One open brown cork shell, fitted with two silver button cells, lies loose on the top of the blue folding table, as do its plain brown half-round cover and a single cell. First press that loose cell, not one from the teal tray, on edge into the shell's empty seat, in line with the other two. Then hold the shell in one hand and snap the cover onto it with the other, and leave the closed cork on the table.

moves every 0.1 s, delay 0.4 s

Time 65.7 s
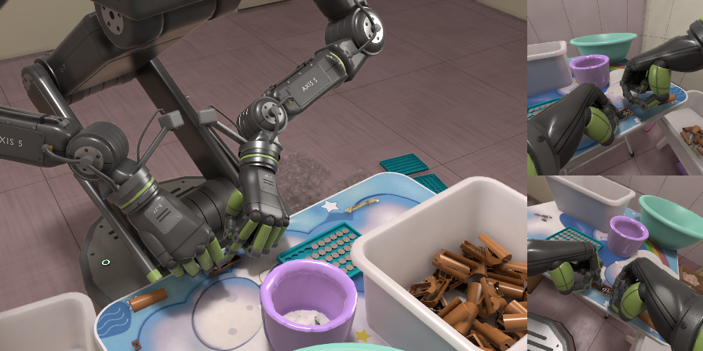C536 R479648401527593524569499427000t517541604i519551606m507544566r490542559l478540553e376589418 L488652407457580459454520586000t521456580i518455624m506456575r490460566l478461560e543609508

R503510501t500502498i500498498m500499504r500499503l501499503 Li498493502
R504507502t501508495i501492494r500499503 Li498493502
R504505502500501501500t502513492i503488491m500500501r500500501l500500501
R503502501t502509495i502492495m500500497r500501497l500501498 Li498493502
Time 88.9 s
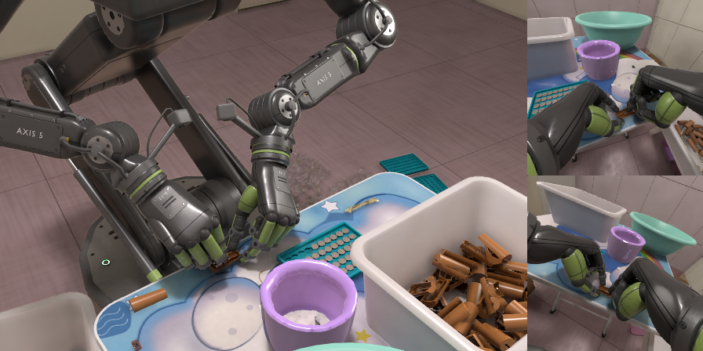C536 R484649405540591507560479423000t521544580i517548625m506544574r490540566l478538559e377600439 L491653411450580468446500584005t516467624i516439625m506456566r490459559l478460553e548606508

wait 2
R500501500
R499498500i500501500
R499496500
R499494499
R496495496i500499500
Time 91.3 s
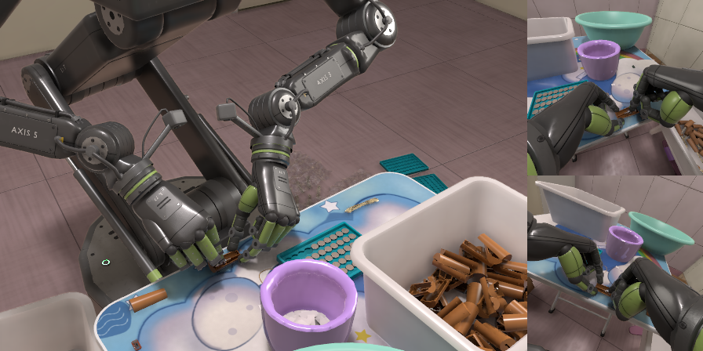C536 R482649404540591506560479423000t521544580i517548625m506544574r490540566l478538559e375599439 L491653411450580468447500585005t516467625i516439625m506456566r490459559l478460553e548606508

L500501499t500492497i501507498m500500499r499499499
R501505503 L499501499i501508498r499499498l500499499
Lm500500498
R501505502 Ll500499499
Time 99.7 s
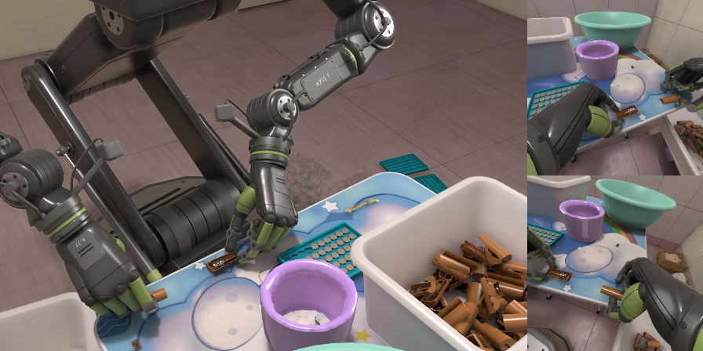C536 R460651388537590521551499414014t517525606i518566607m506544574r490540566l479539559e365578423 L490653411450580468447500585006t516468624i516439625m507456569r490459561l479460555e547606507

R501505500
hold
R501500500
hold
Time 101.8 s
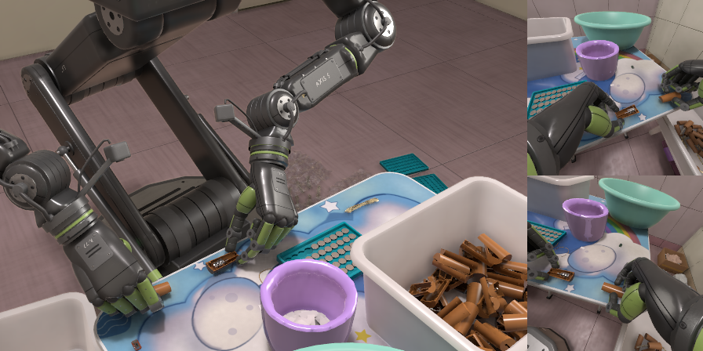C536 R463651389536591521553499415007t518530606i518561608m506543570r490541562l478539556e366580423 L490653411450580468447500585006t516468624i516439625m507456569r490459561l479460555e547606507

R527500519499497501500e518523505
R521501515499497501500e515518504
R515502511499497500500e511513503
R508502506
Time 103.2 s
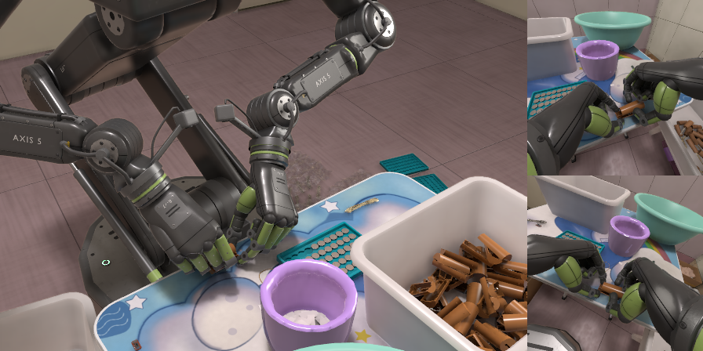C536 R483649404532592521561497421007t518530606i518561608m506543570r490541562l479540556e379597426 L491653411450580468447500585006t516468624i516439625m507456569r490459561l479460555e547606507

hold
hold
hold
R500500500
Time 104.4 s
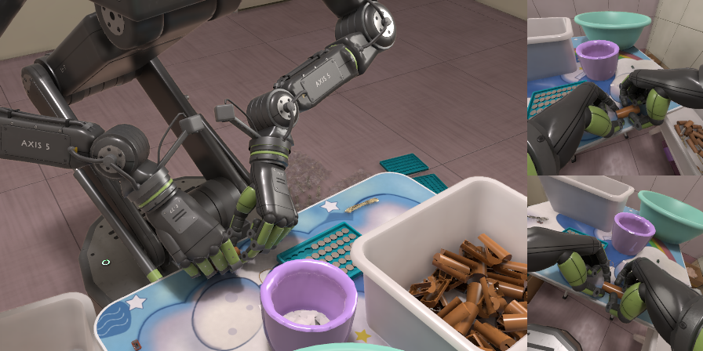C536 R485652405531593521561498421006t518531606i518561608m506543570r490541562l479540556e380599427 L491653411450580468447500585006t516468624i516439625m507456569r490459561l479460555e547606507

R501498500t500501500m500500503r500499503
R501496500m500500503r500499503
R501493501t500505500i500495500m500500503r500499503l500499503 Lt498497500r500500501
R502492502503501498500
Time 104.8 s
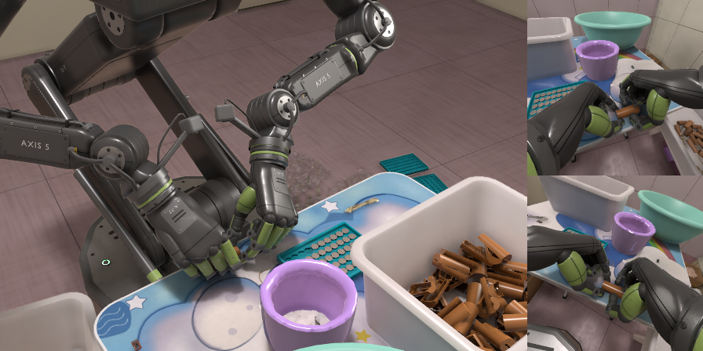C536 R484652405531593521561498421010t518528606i518564608m506543570r490541562l479540556e380599427 L491653411450580468447500585006t516468624i516439625m507456569r490459561l479460555e547606507

R502492502505501496500i500495500r500500501
R502494501504500496500t500502500i501495500
R501497501
R501499500500500500500t499502500
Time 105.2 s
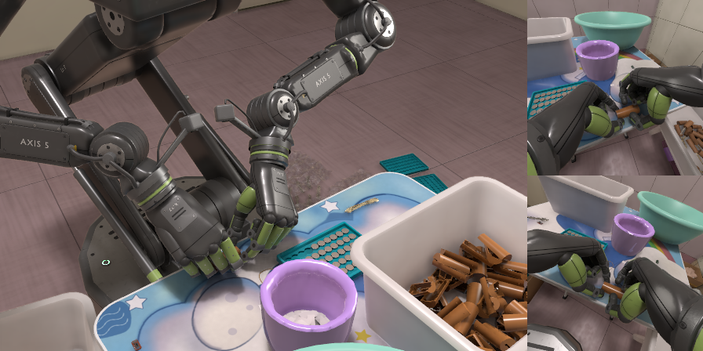C536 R485651405531593521561498421009t518530606i518564608m506543573r490540565l479540558e380599427 L491653411450580468447500585006t516468624i516439625m507456569r490459561l479460555e547606507

R500500500t500503500
R500501500t500503500
R501502500t500501499i500497499m500500499r500500499l501500499
Rt500501500i499500500m500501500r500500499l501500500
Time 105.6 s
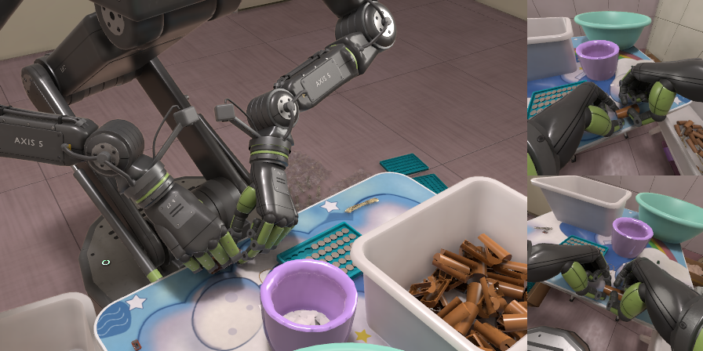C536 R485649406536590526561499420001t518534606i519558608m506543574r490540566l478539560e379597426 L491653411449580468447500585005t516468625i515439625m507456569r490459562l479460556e547606507

Rt500501499i500497499m500500499l500500499
Rt500500501i500501500m500500501r500500501l500500501
Rl500500501
R500500501l501500500
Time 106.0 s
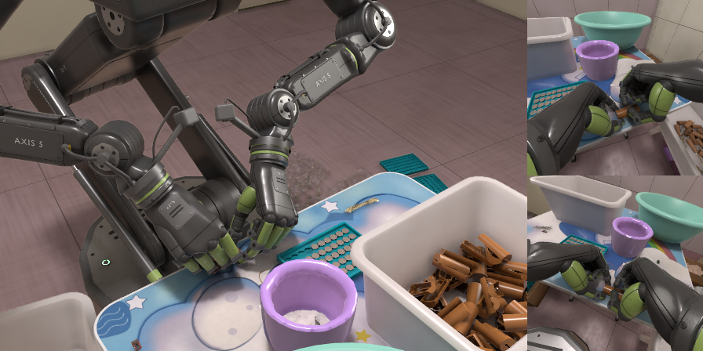C536 R485649406536590526561499420000t518537606i519556608m506543574r490540566l479539560e379597426 L491653411449580468447500585005t516468625i515439625m507456569r490459562l479460556e547606507

R500501501
R500503500
R500504500
R501504501
R501504501
R500505501t500501500
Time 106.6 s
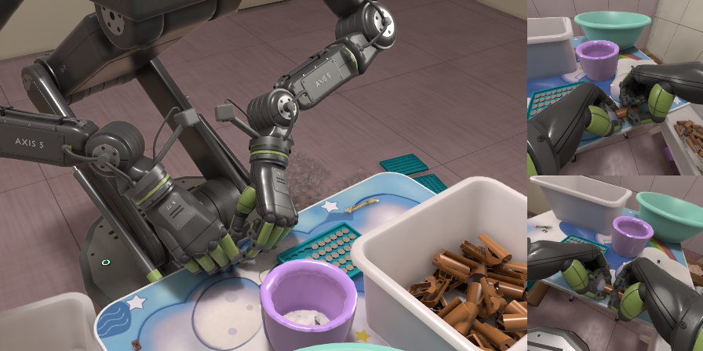C536 R485649406536590526561499420000t518537607i519557608m506543575r490540567l479539560e379598426 L491653411449580468447500585005t516468625i515439625m507456569r490459562l479460556e547606507

R500507501
R500508501
R500510501t500501500i500499500m500500499r500500499
R499511501t500504499i500496499m500500497r500500497l500500498
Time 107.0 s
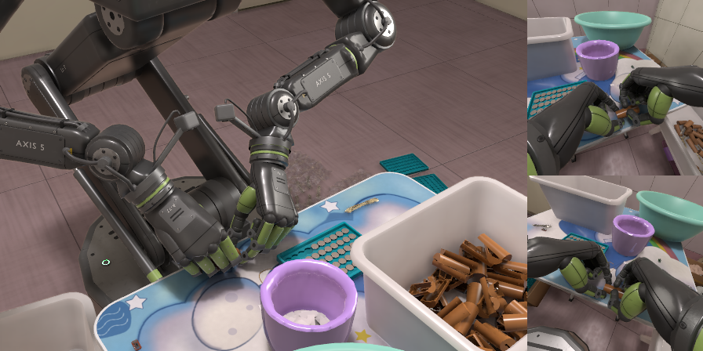C536 R485651406536590526561499420000t518537606i519557607m506543575r490540567l479539560e379598427 L491653411449580468447500585005t516468625i515439625m507456569r490459562l479460556e547606507

Rt500507497i501493498l500500497
Rt500510496i501491496m500500497r500500497
Rm500500497r500500497l501500497
Rt500509497m500500497r500500497
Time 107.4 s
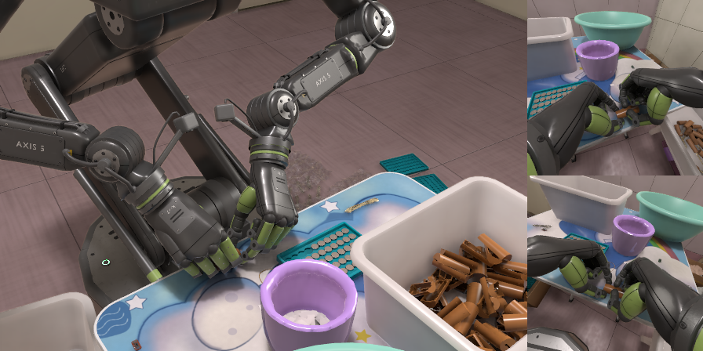C536 R485651406536590525561498421000t518537605i519557606m506543574r490540566l479539560e379598427 L491653411450580468446500584005t516468625i515438626m507456569r490459562l479460556e547606507

Rm500500497r500500497l500500498
R499505501m500500497r500500497l500500498
R499500501 Li501504499
R500495500i501495499m500500497r500501497l500501498 Lt499499500i500501500
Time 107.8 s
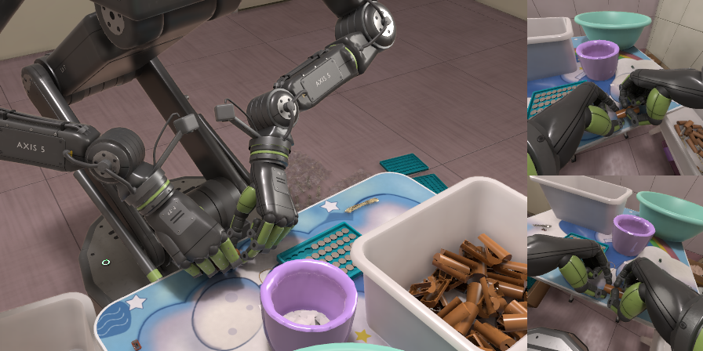C536 R486652406537590525561498421000t519538604i519556606m506543570r490540563l479539556e379598427 L491653411449580468446500584005t516468625i515438626m507456569r490459562l479460556e547606507

R501490499t500504498i501496499r500501498 Lt500501500i500499500
R501486499t499498502i500502501m500500501r500500501l500500501 Lt500503500i499497500
R500485499t498487502i498513502m500500506r500498503l500500503 L501500501t500501500i499500500
R497482497t498481502i497521502m500499507r500500505l500499503 L501493501t500502500i500498500
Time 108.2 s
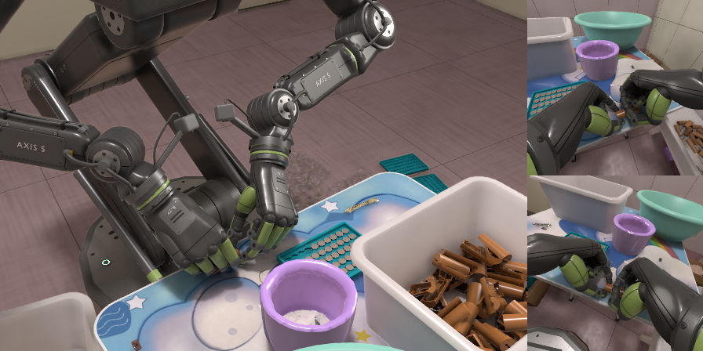C536 R485652406536590526561499421000t519541603i519553604m507543567r490540559l479539554e379598427 L491653411449580468447500584005t516468625i515438626m507456569r490459562l479460556e547606507

R495479495t498482501i497518501m500500506r500500504l500499506 L502485502t500509500i500490500m500500501r500500501l500500501
R492478493t499489501m500501504 L505474504t499512500i500488500m500500502r500500502l500500502
R490478491t500495500r500500502l500500503e488476485 L510469507t499509500i500491500m500501503e517488502
R489480491r500500502e488474486 L513469509m500501503r500500502l500500502e520486504
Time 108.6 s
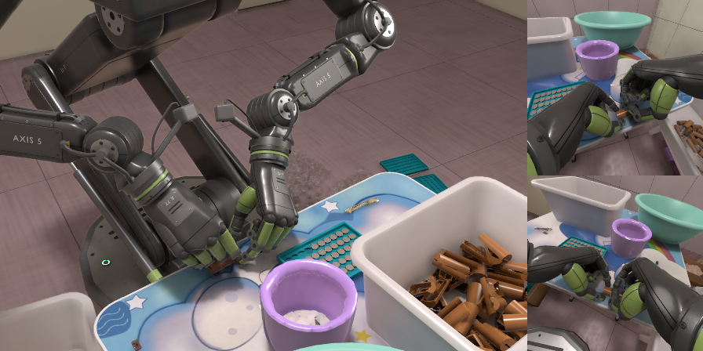C536 R485647406535590526561499420000t518538605i519557606m507543567r491539559l479540554e378597425 L491653411449580468447500585008t517469625i515437626m507456569r490459562l479460556e547606507

R489483491e489476489 L514473511m500500503r500500502e518487506
R490486492e490478491 L513479510l500501501
R491488493r499501501e491480492 L510485508r500501501
R492491494500501500500e493483494 L506492504r500501501
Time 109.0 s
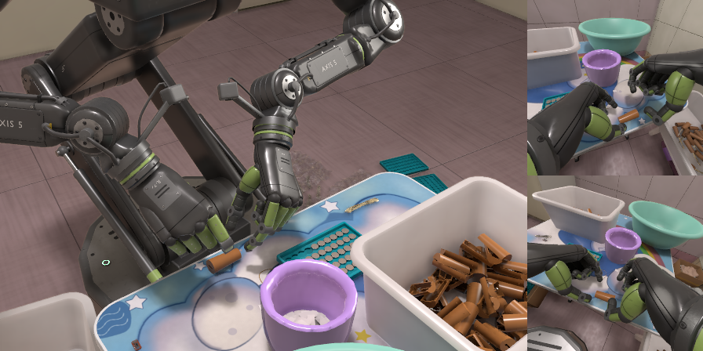C536 R481637403535590526561499421024t516520607i516574607m507544574r491539564l478539559e374589420 L493643412450580468446500584023t516480625i515426626m507456571r490459563l479460557e552603508

R494493495e495486496 Ll501500501
R497496497e497492498 Lm500500501
hold
L500500501
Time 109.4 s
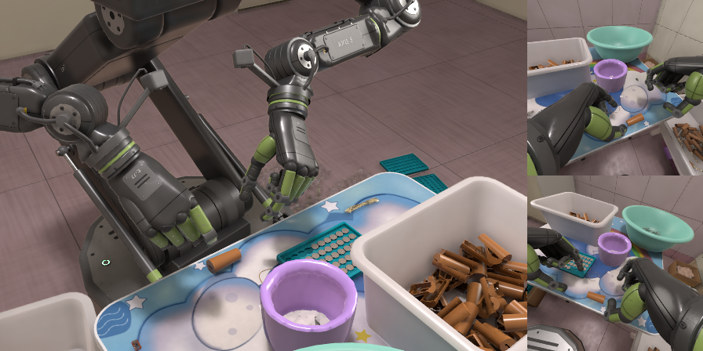C536 R477631400535590526561499421025t517519606i516575607m507544574r490540565l478539560e370579416 L498634417450580468446500584025t515481625i515425626m507456574r490459565l478461559e559598511

hold
hold
hold
hold
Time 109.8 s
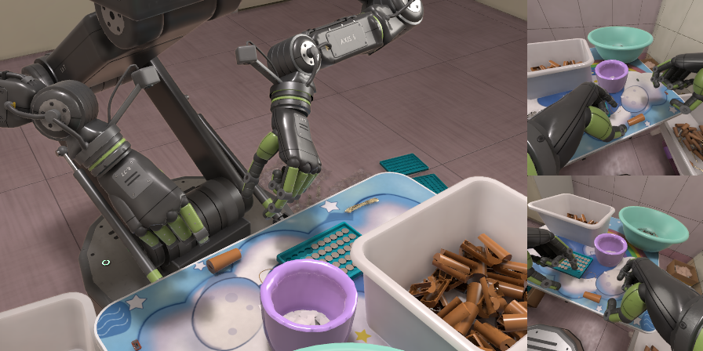C536 R475629398536590526560499420025t517519606i516575607m507544574r490540566l478539560e368575415 L499633417450580468446500584025t515481625i515425626m507456574r490460566l479461560e559598511

hold
hold
hold
hold
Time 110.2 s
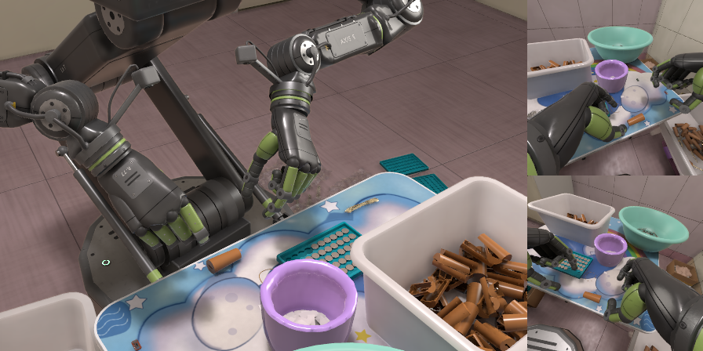C536 R475629398536590526560499420025t517519606i516575607m507544574r490540566l478539560e368575415 L498633417450580468446500584025t515481625i515425626m507456574r490460566l479461560e559598511

hold
hold
hold
hold
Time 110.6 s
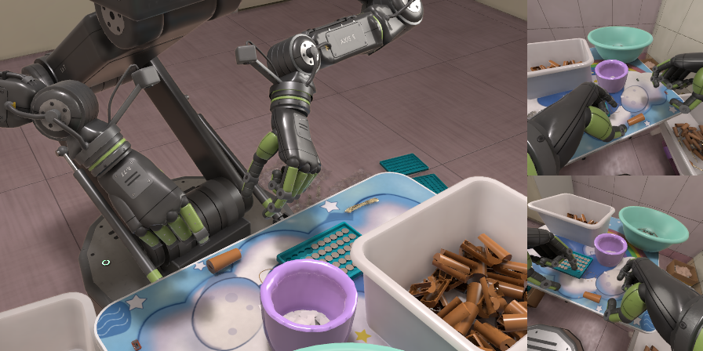C536 R475629398536590526560499420025t517519606i516575607m507544574r490540566l478539560e368575415 L498633417450580468446500584025t515481625i515425626m507456574r490460566l479461560e559598511

done
